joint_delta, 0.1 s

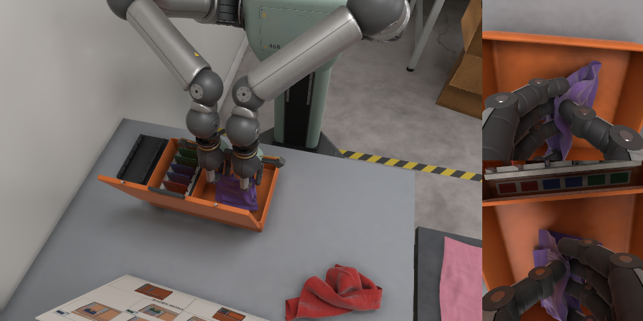R joints 126 21 -126 102 -62 28 -13, 534 -124 104, 0 1 -100, -100 0 0, 0, tips 0 -6 142, 23 5 144, 0 12 146, -23 5 145. L joints 130 -4 -132 90 -44 40 6, 532 -32 103, -1 0 -100, 100 0 -1, 0, tips 0 5 142, 23 -3 144, 0 -12 147, -23 -5 145. Torso joints 592. Base. Camera 959 146 896, -51 -23 -83, -29 95 -9

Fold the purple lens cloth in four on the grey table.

R508501503501495508499499t500506498i500500500m500493497r500497499 L501507516498477502489500t500494497i500499500m500509497r500501499 B500500500
